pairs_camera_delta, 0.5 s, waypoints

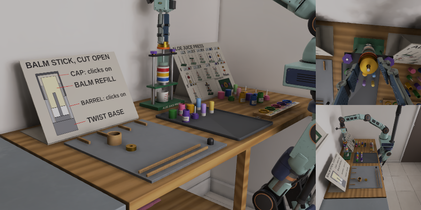R 24 -302 1616, -2 97 26, 38 -23 89, 51. Base. Camera 441, 1 -97 -26

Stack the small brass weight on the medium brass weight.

position x=-12 y=-37 z=-64 | base forward=+0 left=+0 turn_left=+0.0
